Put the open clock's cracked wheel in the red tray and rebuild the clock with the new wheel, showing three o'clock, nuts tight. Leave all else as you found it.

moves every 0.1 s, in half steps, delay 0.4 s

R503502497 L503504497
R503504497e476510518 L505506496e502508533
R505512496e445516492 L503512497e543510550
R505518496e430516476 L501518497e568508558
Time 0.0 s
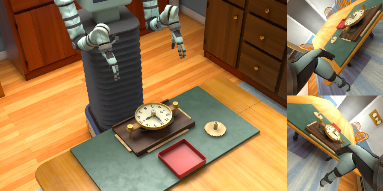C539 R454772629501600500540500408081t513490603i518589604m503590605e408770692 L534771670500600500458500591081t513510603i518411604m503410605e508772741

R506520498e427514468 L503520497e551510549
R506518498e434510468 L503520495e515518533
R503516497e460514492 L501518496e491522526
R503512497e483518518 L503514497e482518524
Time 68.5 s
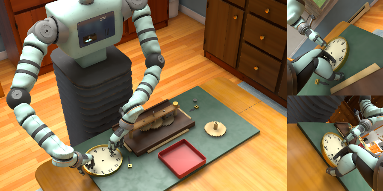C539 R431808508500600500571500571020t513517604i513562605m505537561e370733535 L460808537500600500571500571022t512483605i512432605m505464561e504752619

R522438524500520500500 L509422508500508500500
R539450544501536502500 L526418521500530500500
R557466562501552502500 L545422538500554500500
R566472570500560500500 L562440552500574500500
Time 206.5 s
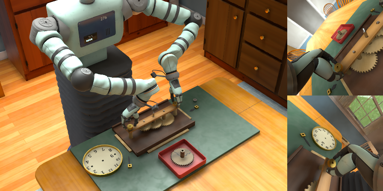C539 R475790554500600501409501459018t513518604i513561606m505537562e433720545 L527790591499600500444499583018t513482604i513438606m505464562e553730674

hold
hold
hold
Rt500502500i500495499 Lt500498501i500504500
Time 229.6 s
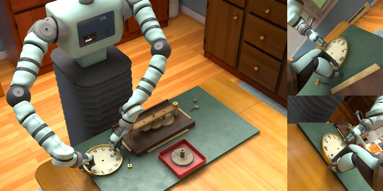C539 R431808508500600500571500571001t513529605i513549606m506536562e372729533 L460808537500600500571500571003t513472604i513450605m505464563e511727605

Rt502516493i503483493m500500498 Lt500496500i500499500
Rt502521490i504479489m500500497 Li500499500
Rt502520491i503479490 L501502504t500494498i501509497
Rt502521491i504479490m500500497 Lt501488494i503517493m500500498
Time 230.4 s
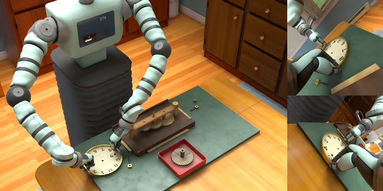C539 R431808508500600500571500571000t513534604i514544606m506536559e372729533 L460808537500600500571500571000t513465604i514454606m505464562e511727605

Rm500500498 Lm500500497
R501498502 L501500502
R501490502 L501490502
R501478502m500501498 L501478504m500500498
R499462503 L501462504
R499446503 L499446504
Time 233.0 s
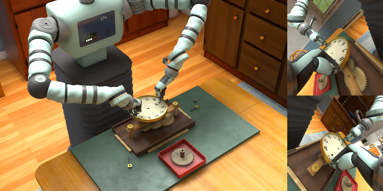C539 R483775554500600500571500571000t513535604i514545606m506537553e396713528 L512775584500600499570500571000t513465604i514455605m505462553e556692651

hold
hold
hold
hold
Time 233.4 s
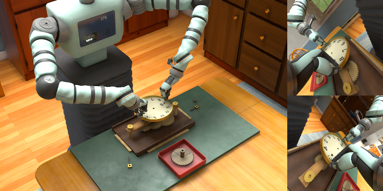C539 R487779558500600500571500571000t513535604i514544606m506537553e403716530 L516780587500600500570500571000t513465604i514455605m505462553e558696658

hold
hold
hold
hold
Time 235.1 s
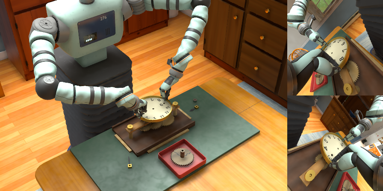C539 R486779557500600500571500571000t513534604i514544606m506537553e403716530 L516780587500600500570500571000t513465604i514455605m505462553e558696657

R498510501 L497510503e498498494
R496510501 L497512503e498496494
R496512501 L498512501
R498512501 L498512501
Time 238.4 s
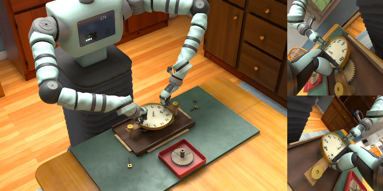C539 R487790557500600500570500571000t513533605i514546606m506537553e404724532 L515790587500600500570500571000t513467604i514455606m505462553e557703654

Rt500491500i499520496m500500505 Li499485499m500500504
Ri499518497 Lt500505500i499488499m500500502
Ri500504501m499500505 Lm500500502
Ri500495503 Li500497500m500500504
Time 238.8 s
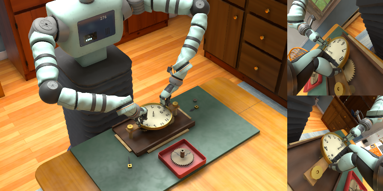C539 R487790557500600500570500571000t513529605i513546606m506537554e404724532 L516790587500600500570500571001t512471604i513452605m505462554e557703654

Rm500500503 Li500504501m500500504
Ri500493501 Li500506501m500500503
Ri500493500
Li500504500
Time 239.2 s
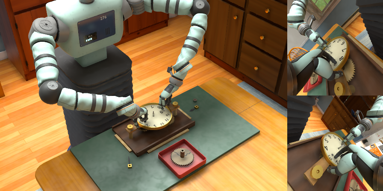C539 R487791557500600500570500571018t513521605i512566603m505537559e404724532 L516791587500600500570500571016t512479604i512436604m505463558e557703654

Ri501495500
Li500503500
Ri501497499 Li501502501
Li501502501
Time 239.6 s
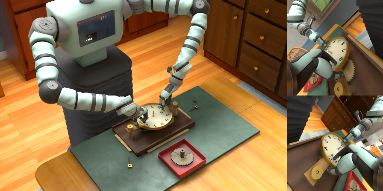C539 R487790557500600500570500571016t513520605i512560606m505537562e404724532 L516790587500600500570500571015t512479604i512440605m505463562e557703654

R496492501 L498492501
R496470501 L499476503
R495454491500506500500i500502500 L506460506500492500500i500500499
R491452471500514500500 L521450512500476500500
R484468457500522500500 L536460520500458500500
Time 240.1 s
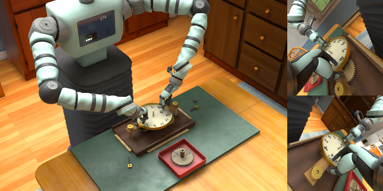C539 R486790557500600500570500571013t513520605i513556605m506537562e404724532 L516790587500600500570500571014t512479604i513442606m505463562e557703654

R481492445500526500500 L549486529500444500500i499499500e505474555
R481512439500528500500 L556506531500434500500e508520579
R481526433500532500500e475494495 L567520534500424500500e505546589
R479534425500536500500 L579528538500416500500e498548580
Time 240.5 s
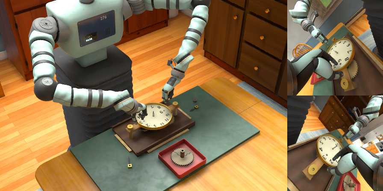C539 R485781552500600500575500566014t513520605i513557605m506537562e401718530 L520781588500600500560500580014t512479604i513443605m505463562e558695658

R476540422498538501500 L578542536500418500500e494550561
R473546420498536501500 L569558533499426498500e493554538
R474548424500534500500 L561564529499434498500
R477556432500532500500 L552566526499440498500
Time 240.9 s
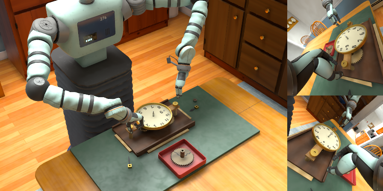C539 R481784538500600500589500546014t513520605i513557605m506537562e394716528 L534782595500600500511500599014t512479604i512442605m505463562e559698673

R485550450497524499500 L538554520499456498500
R491540471497514499500 L523538514500472500500
R495524489 L511522509500486500500
R497510499498502501500
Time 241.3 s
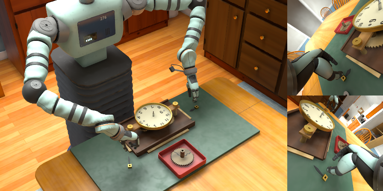C539 R476794521499600501598500520014t513520605i513557605m506537562e390720529 L549794603500600500458500591014t512479604i512442605m505463562e557710683

hold
R499500503500500500500
hold
R498502501
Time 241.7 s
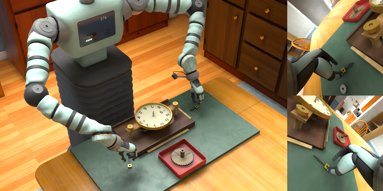C539 R474801515500600500599500511014t513520605i513557605m506537562e390725531 L554801605500600500442500581014t512479604i512442605m505463562e556716684

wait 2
R498518501500498500500 L500518500
R499534498500496500500 L502536499500502500500
R499538498 L502540499
R500534500 L500536500
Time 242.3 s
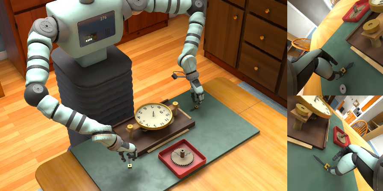C539 R474801515499600500599500511014t513520605i513557605m506537562e390725531 L554801605500600500442500581014t512479604i512442605m505463562e556717684

R498520501 L498520501
L497506503499500498500
hold
hold
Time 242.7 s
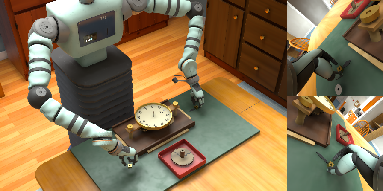C539 R474808514499600500599501513014t513520605i513557605m506537562e392730532 L555808605499600500443499582014t512479604i512442605m505463562e555721683

hold
hold
R500502500 Li501500500
R502502499
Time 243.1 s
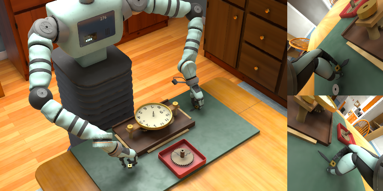C539 R474809515499600500599501512014t513520605i513557605m506537562e392732533 L554809605500600500443500582014t512479604i512442605m505463562e555723683

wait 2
Li500501500
hold
Rt500506500i499496501 Lt500495500i500505500
Ri500491501 Lt500491500i500510500
Rt500506500i500495500 Lt500497499i500504499
Rt500506500i501493499 L498504501t501492498i501510497m500500498
Rt500504499i501493498 Lt501488497i502513496m500500497
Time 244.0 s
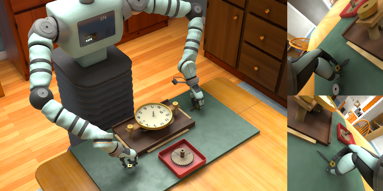C539 R475809514499600500599501512014t513520605i513557605m506537562e393732533 L554809605500600500443500582014t512479604i513442605m505463562e555723683

Rt501508497i502489497m500500498
Rt501512496i502485495m500500497 Lm500500497
Lt501490497
R498496501t501512496m500500497 L498498501m500500497
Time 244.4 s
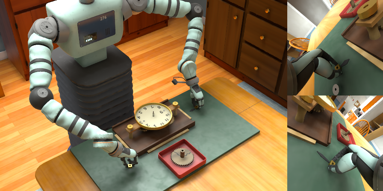C539 R475809514499600500599500512006t513526605i513552606m506537562e393732533 L554809605500600500443500582006t513473604i513447605m505463562e555723683

R498486501t501513496 L498488501
R498468501m500500497 L498470501
R498450501t501512496 L493450498m500500498e511454503
R495436506499496498500 L480436489
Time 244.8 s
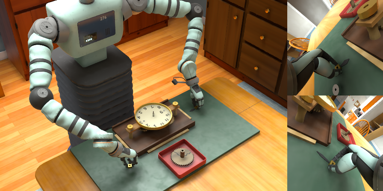C539 R475809514499600500599501512004t513527605i513550606m506537560e393732533 L554809605500600500443500582004t513472604i513448605m506463558e555723683

R490430516500492500500m500500498e478442482 L460432479
R481436533500484500500e474446485 L444434467m500500498
R472454557502474499500e466464492 L434440462
R466470571502466499500t501513496m500500498e465476496 L426454458500498500500
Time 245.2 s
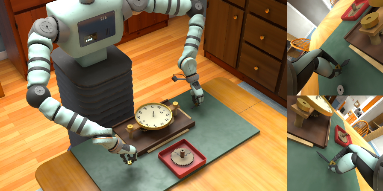C539 R475802514499600500599501512004t513527604i513550606m506537557e390727531 L554802604500600500443500582004t513472604i513448605m506463556e556718683

R462474575500464500500 L421468454
R464476572501464502500 L417480450
R465478570503466501500 L417484448
R470480560502472499500 L415486449500498500500e482526409
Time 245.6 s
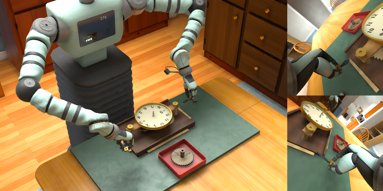C539 R471788522500600499597500524004t513527604i513550606m506537555e383717528 L543788598500600500443500582004t513472604i513448605m506463554e557713679

R480486542502480499500 L414490451e477522407
R487494525503488501500 L418494452
R493498513 L423498455
R499500504500498500500 L436500461
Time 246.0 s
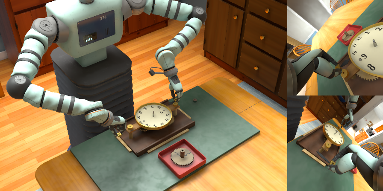C539 R463782537500600499587500549004t513527604i513550606m506537553e376713528 L525782587500600500442500581004t513472604i513448605m506463553e556720663

L454506474
L473506487
hold
hold
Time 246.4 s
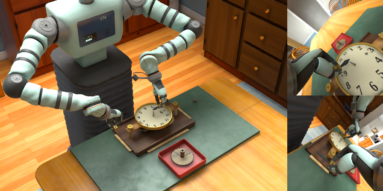C539 R460780543500600500582500557004t513527604i513550606m506537553e374712528 L507780576500600500441500581004t513472604i513448605m506463553e549727643

hold
hold
L501502502500498500500
hold
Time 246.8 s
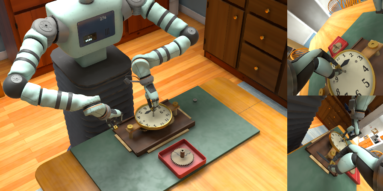C539 R460780543500600500582500558004t513527604i513550606m506537553e374712528 L500780572501600500441500581004t513472604i513448605m506463553e544729637

hold
hold
hold
L501502502
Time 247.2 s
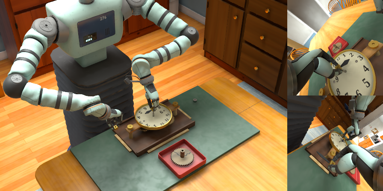C539 R460780543500600500582500558004t513527604i513550606m506537553e374712528 L500781572500600500441500581004t513472604i513448605m506463553e544729637

R501502504 L503502501
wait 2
L499502503
hold
L501506502
L501514504500498500500
L501520504500496500500
L499522503
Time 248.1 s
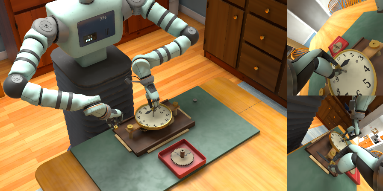C539 R460780543500600500582500558004t513527604i513550606m506537553e375712528 L500781572500600500440500580004t513472604i513448605m506463553e544729637

L499524503
L501526502e500500500
L501524502
L501522502
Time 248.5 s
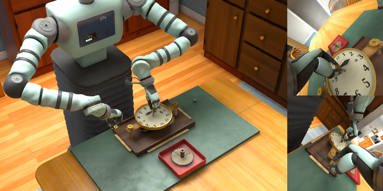C539 R460780543500600500582500558004t513527604i513550606m506537553e375712528 L501783572500600500439500579004t513472604i513448605m506463553e544731637

L501518502
L499510503
hold
hold
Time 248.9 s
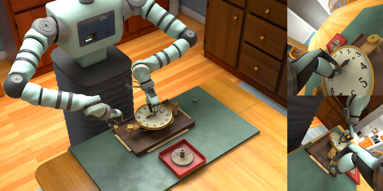C539 R460780543500600500582500558004t513527604i513550606m506537553e375712528 L501788572500600500439500579004t513472604i513448605m506463553e543733638

R507500508500482500500 Lt501494498i501505498
R517500516500460500500 Lt499500500i500501500
R530502522500438500500 Lt500501500i500499500
R537502526500420500500 L501498502t500502500i500499500
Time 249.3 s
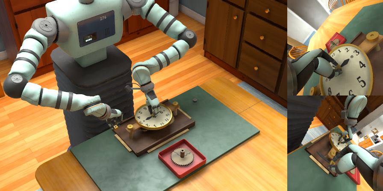C539 R460780543500600500582500558004t513527604i513550606m506537553e375712528 L501790572500600500439500579004t513472604i513448605m506463553e543734638

R541502529500410500500 L501484502t500502500i500498500
R543500531498406501500e620500515 L501464502t500503500i500497500
R544500532498406501500e625494524 L501444502t500506500i500495500m500500502
R541500531498406501500e623494537 L504434505m500500505
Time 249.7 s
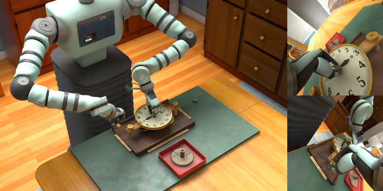C539 R464780546500600500562500579004t513527604i513550606m506537553e383716528 L500790572501600500439500579006t512473604i513447605m506463553e543734638

R541500529498406501500e620492549 L522448523500508500500i500497500m500501506
R541500529498406501500e612488557 L545470543500516500500m500501506
R541502531498406501500e604490566 L563496556500518500500t500501500i500499500
R541502531497406499500e593490571 L572510562500522500500m499499503
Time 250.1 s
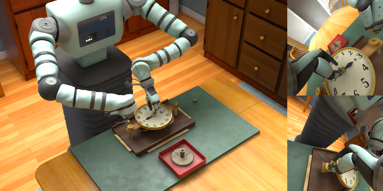C539 R473780552500600501495499600004t513527604i513550606m506537553e408718532 L501782572500600500439500579011t512477604i513444605m506463554e544730637

R541502531497406499500 L573516565500524500500
R541500529497406499500 L573518565500522500500
R538502528497406499500 L572520562500522500500
R537502526497408499500e543492558 L569524560500522500500
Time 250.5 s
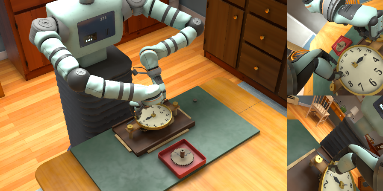C539 R483780559500600501430499571004t513527604i513550606m506537553e433717544 L510775580500600500447500585015t512480604i513441605m506464561e552723650

R537502524497410499500e533484546 L567532559502522499500
R534502523497416499500e523488533 L566542557502520499500
R527502519499436498500e512492519 L561552554501520502500
R516502512499458498500e507490508 L558556551501518502500
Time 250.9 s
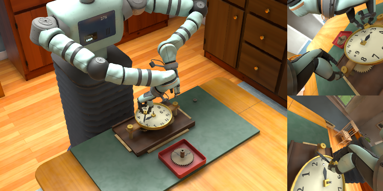C539 R493780566500600501400500506004t513527604i513550606m506537553e448717561 L527779594500600499463501593016t512480604i513440605m505463562e557713675

R506502506499480498500e506490505 L555556548500516500500
R501502502 L547554542500516500500
L532544530500512500500
R497502499500500500500 L516532518
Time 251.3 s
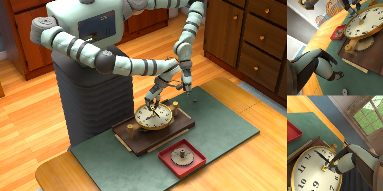C539 R501780571499600500415500447004t513527604i513550606m506537553e453716568 L542788607500600500479500598016t512480604i513440605m505463562e556706690

L505518509500502500500
hold
hold
hold
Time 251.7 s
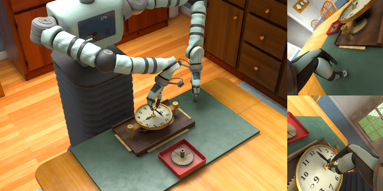C539 R502780572500600500420500440004t513527604i513550606m506537553e453715569 L553799616500600500490500600016t512480604i513440605m505463562e555706692

hold
hold
hold
hold
L496502499
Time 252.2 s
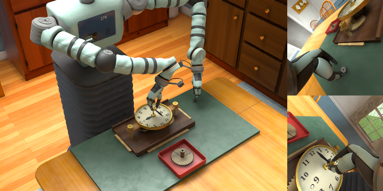C539 R502780572500600500420500440004t513527604i513550606m506537553e453716569 L554801617500600500491500600016t512480604i513440605m505463562e555707692

R493502498 L493502498
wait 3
R496502501500504500500
R494504500500506500500
R493510498500506500500
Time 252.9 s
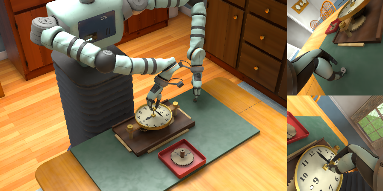C539 R502780571500600500420500440004t513527604i513550606m506537553e453716568 L554801617500600500491500600016t512480604i513440605m505463562e555707692

R495514497500506500500
R496518499
R496524501
R498524501
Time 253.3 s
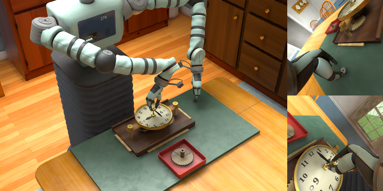C539 R501781571500600500419500442004t513527604i513550606m506537553e453716568 L554801617500600500491500600016t512480604i513440605m505463562e555707692

R498522501
R496514499
R496506499
hold
